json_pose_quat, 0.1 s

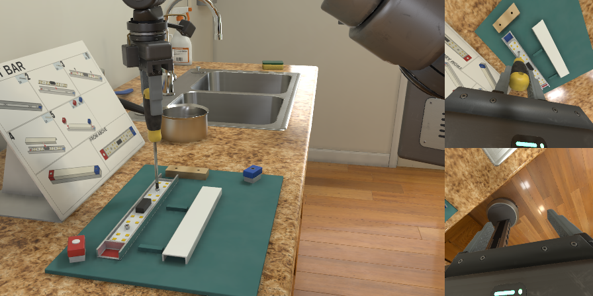R 409 -376 313, 0 0 -100, 0 -100 0, 110. L 559 232 194, 0 -1 -100, -87 49 -1, 31. Camera -13 859 427, 52 -78 -35, -83 -55 0
{"right": {"position": [0.409, -0.376, 0.313], "rotation": [0.000, -1.000, 0.000, 0.000], "gripper": 0.110}, "left": {"position": [0.559, 0.232, 0.194], "rotation": [0.004, 0.507, -0.862, 0.006], "gripper": 0.031}}

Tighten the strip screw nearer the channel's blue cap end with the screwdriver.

{"right": {"position": [0.409, -0.376, 0.312]}, "left": {"rotation": [0.005, 0.343, -0.939, 0.005], "gripper": 0.000}}
